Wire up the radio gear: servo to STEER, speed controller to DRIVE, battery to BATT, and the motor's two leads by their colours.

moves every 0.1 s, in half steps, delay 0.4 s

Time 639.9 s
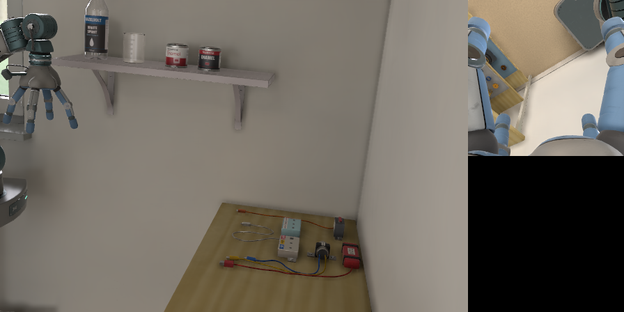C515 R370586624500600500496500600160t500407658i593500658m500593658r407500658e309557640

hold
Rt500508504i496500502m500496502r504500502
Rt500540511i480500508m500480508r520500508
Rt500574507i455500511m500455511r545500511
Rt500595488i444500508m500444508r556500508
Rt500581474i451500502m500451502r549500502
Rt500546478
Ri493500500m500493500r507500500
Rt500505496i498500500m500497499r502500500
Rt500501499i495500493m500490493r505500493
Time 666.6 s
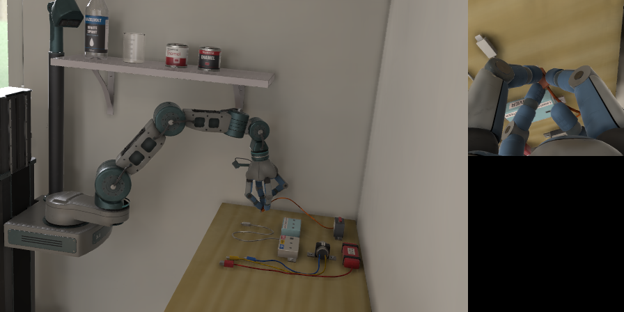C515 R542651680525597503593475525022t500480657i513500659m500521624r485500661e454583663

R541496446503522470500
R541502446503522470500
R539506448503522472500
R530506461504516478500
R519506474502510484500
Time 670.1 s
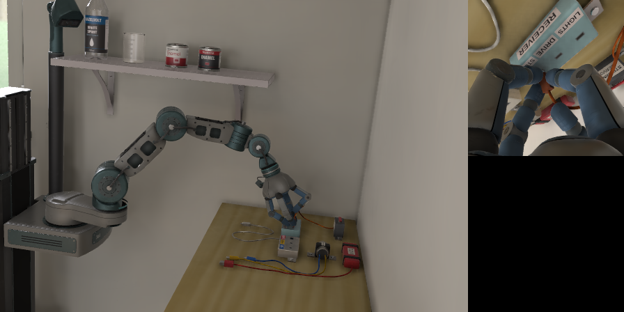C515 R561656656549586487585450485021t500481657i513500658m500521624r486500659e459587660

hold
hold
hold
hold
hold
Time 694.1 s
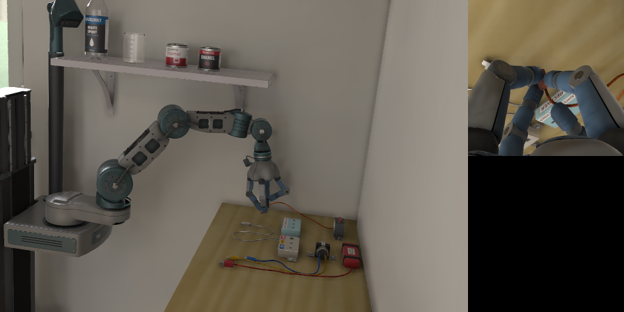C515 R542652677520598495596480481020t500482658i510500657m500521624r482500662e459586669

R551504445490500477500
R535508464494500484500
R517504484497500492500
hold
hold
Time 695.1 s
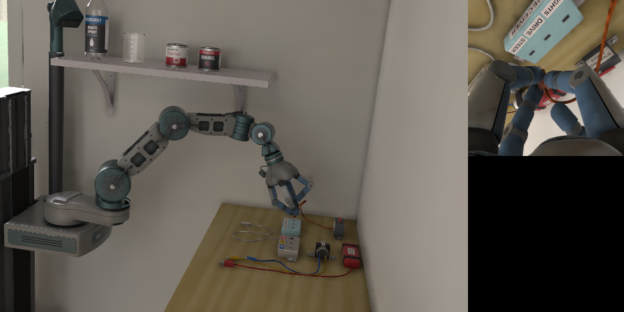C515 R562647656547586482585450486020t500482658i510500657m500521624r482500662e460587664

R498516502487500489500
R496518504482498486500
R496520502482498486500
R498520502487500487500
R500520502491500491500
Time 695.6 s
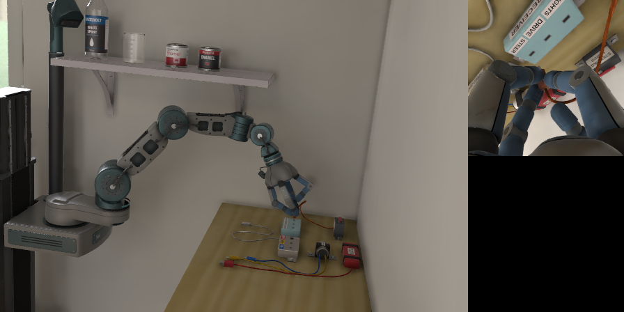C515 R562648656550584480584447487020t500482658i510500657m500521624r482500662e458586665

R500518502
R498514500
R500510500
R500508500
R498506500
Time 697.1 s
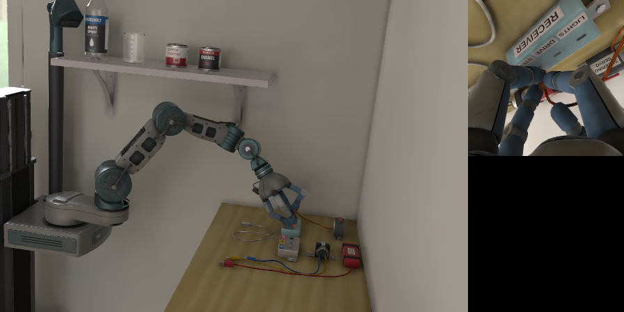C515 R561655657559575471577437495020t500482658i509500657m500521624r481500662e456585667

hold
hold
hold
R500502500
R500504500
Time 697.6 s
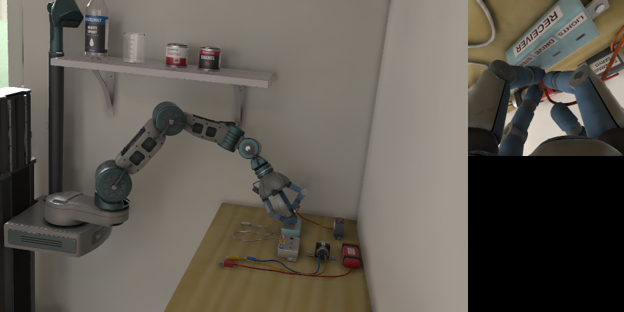C515 R561655657559575471578437495020t500482658i509500657m500521624r481500662e456585667

R500506500
R500508500
hold
hold
R500506500
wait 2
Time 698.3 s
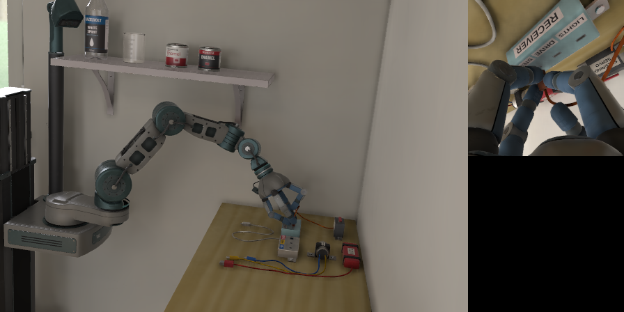C515 R561655657559575471577437495020t500482658i509500657m500521624r481500662e456585667

R500508500
R500512500
hold
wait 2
R500512500
R500514500
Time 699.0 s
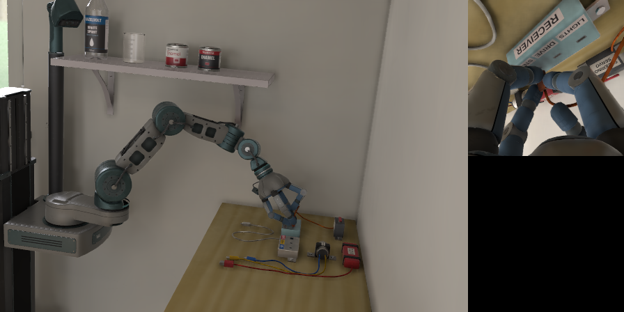C515 R561656657559575471577437495020t500482658i508500656m500521624r480500662e456585667

R500516502
R500516502
R500516502
hold
Ri505500503
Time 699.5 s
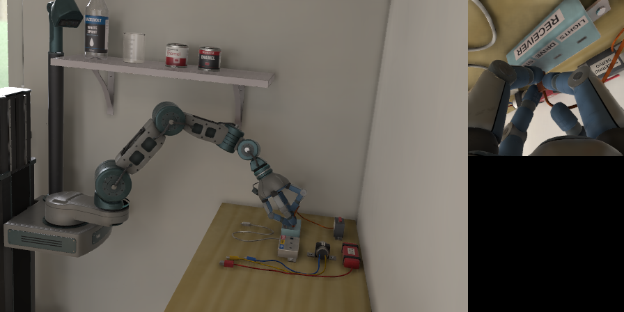C515 R561656657560575471577436495020t500482658i507500656m500521624r479500662e456585667

Ri510500506
R500512500i511500506
R500500500t500499500i508500504
R500494500t500497501i498500500
R502494500t500496501i492500497r505500498
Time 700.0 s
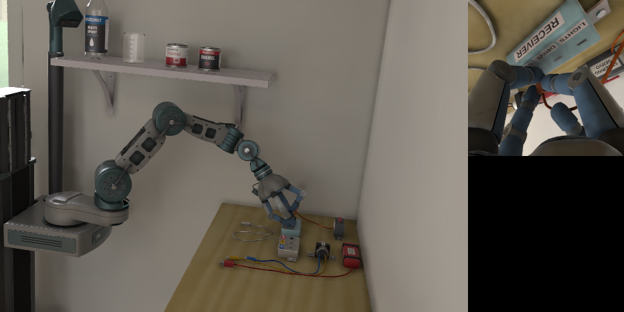C515 R560657657559575471577437495020t500482658i508500656m500521624r480500662e456585668

R500496500
R500498500
hold
hold
R496492502
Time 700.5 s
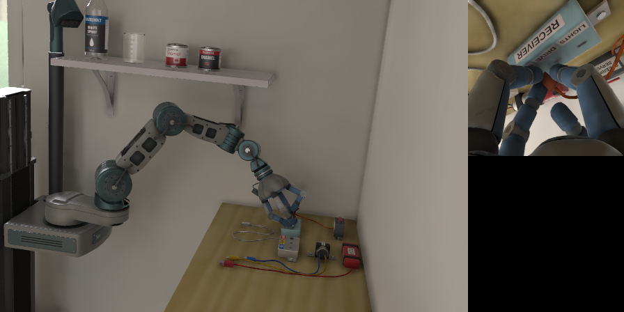C515 R561657657559575471578437495021t500480658i519500662m500521624r489500659e456585668

R489482507500500502500
R474476517503500510500
R458478526508500517500
R449484531512500523500
R447490535515500529500
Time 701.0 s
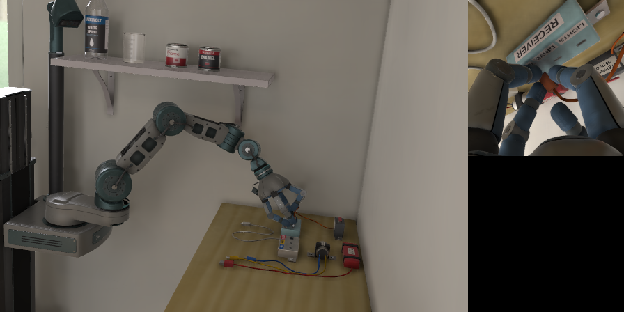C515 R560655658559575471578437495022t500479658i518500662m500521624r488500659e455584668

R449496537515498531500
R452502539515498531500
R451506537515500531500
R451510537515500533500
R452514539515498533500
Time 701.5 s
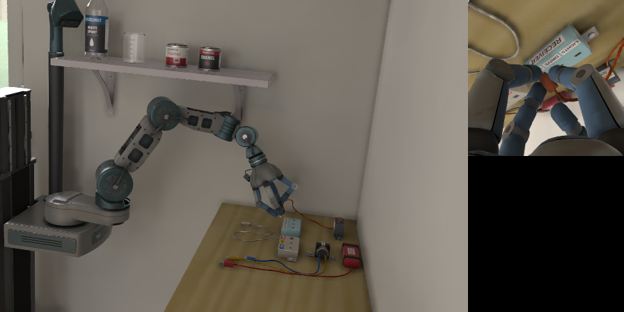C515 R548651666544587479588453490022t500479658i518500662m500521624r488500659e451581669

R456520539515498531500
R461530536515500531500
R469538531515500529500e530524483
R478536520510500519500
R489528507505500510500
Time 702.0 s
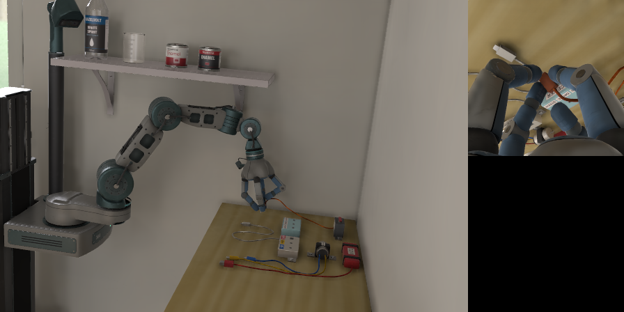C515 R534654676518598491597481488022t500479658i518500662m500521624r488500659e453582669

R496520504
R500514500
R500506498502500500500
hold
hold
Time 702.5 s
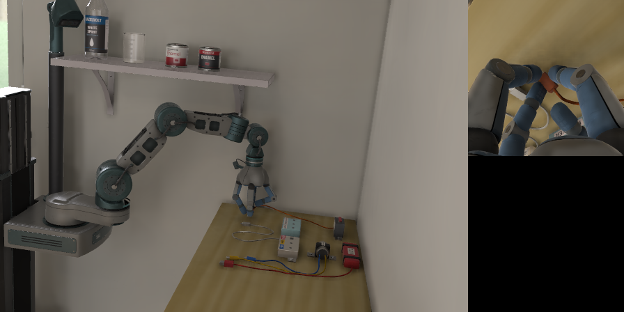C515 R528662682501600499599499487022t500479658i518500662m500521624r488500659e458586667

hold
hold
Rt500488499
hold
hold
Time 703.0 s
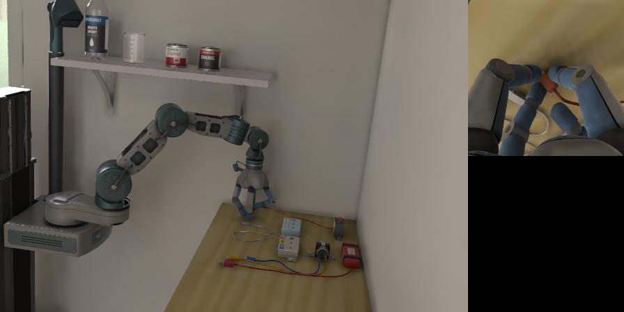C515 R528663682501600500599499487022t500479658i518500662m500521624r488500659e458586667

hold
hold
hold
hold
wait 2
R502502500
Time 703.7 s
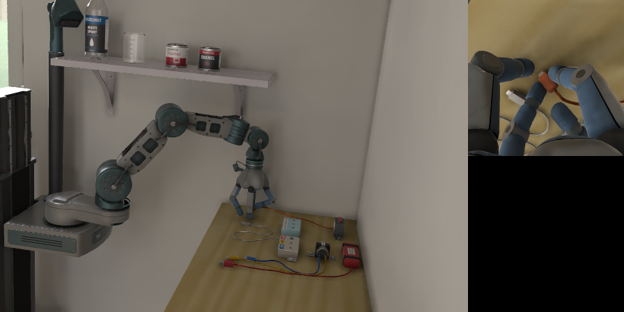C515 R528663682501600500599499487034t500467657i518500662m500521624r488500659e458586667

R504504500
R506504499
R506504499
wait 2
R500500500
hold
Ri508500500r492500500
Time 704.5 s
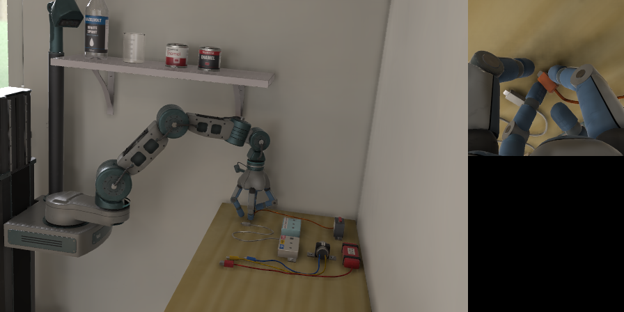C515 R529664682501600500599499487034t500467657i518500661m500521624r488500659e459587667

hold
Ri508500500r492500500
Ri508500499r493500500
Ri501500498r496500499
Ri497500497r498500499
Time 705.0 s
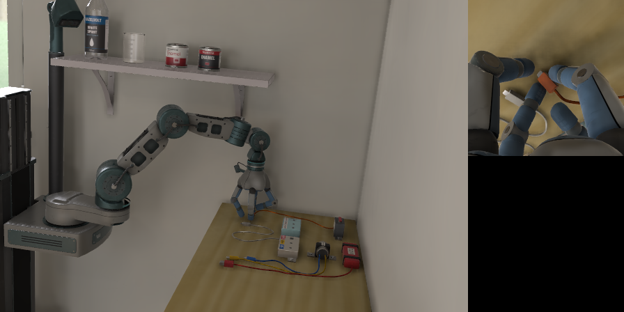C515 R529664682501600500599499487034t500467657i522500661m500521624r484500659e459587667

Ri495500497r500500499
Ri496500498
hold
hold
R504500500
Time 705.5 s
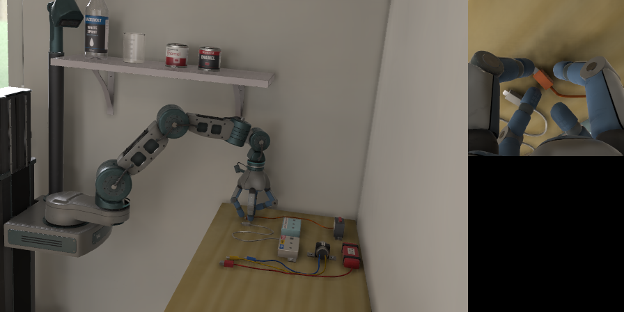C515 R529664682501600500599499487034t500467657i524500659m500521624r478500658e459587667

R506500499
R506504499500502500500
hold
R502504500
R502504500
R500506500
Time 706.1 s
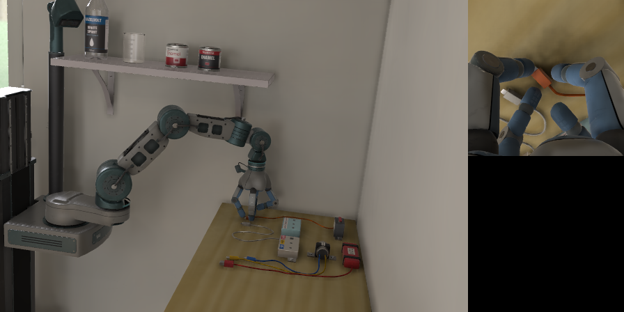C515 R530664682501600500599499486034t500467657i522500658m500521624r478500658e460587667

R500504500
hold
Rr499500499
hold
Ri499500500
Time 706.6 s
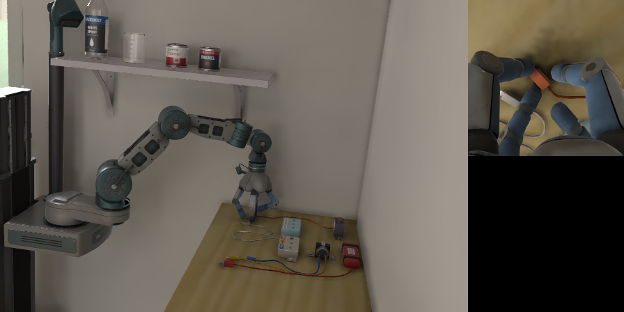C515 R530665682501600500599499486034t500467657i522500658m500521624r478500658e460588667

Ri492500500r508500500
Rt500500501
Rr508500500
Rr506500500
Rt500499500i497500500r506500500
Ri496500500r508500499
Rt500499499r508500499
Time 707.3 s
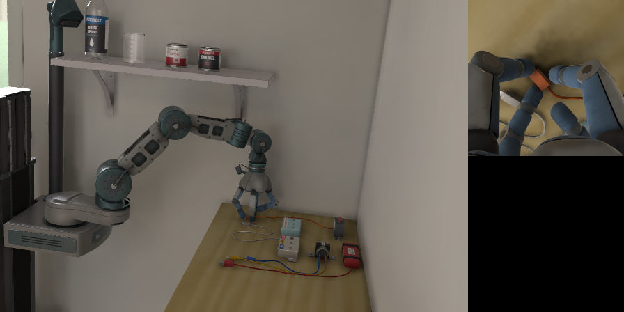C515 R530665682501600500599499486034t500468658i516500658m500521624r484500657e460588667

R500504500i496500499r510500497
Rr511500495
Rt500501500r511500494
Rr507500495
R500506502r504500496
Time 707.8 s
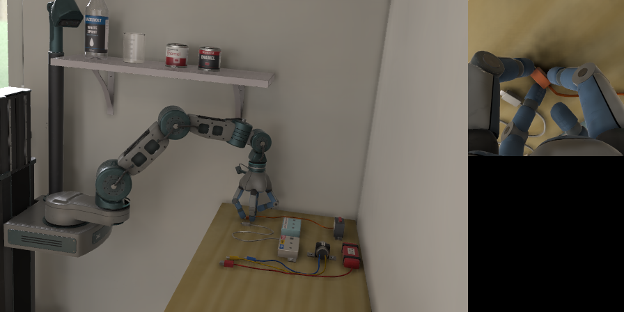C515 R530665682501600500599499486035t500467657i516500659m500521624r487500660e460588667

Rr503500497
Rr504500496
R502500500r506500495
R504494496500500498500r509500495
R509484491499500494500r511500495
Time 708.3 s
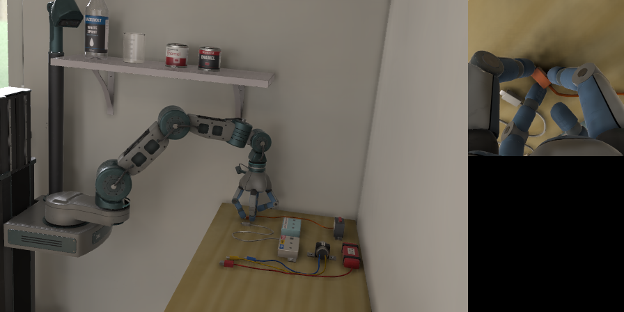C515 R530665682501600500599499486034t500468657i516500659m500521624r487500658e460588667

R517474484499500492500r511500497
R522472478497500492500r509500499
R528476475497500492500
R526482477499500492500r507500498
R518490482499500494500r506500497
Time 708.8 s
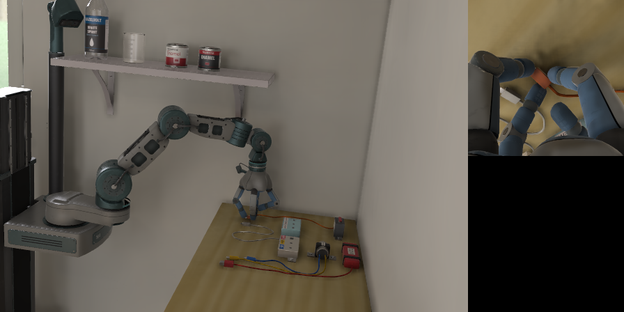C515 R532663681504600500599496486034t500468657i518500660m500521624r489500656e459587667

R511496489
hold
R502500500
hold
hold
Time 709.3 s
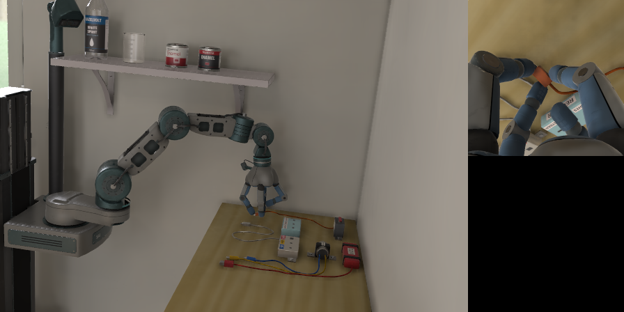C515 R538658675510600499599490486034t500468657i518500660m500521624r489500659e460588665

Rt500514500r497500499
Rr493500500
Rt500514500r492500500
Rt500508500r497500499
Rt500502500i496500499r503500497
Rt500499500i496500500r506500498
